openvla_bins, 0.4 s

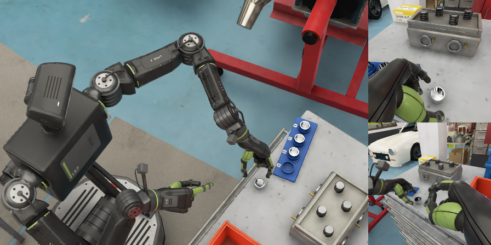R 19 187 1745, 37 -22 90, 93 18 -33, 0, tips 33 78 95, 29 109 121, 6 40 64, -10 38 59, -22 38 54. L 235 167 1887, 0 90 44, -100 -3 7, 38, tips 15 -10 125, 15 -83 125, 6 -44 75, -10 -40 66, -22 -39 60. Camera 2719, -5 -49 -87

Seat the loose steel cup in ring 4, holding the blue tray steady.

128 128 128 128 128 128 0 128 128 128 128 128 128 128 128 128 128 128 128 128 128 128 136 144 138 128 128 128 79 128 127 128 128 131 128 128 128 127 128 128 128 129 128 127
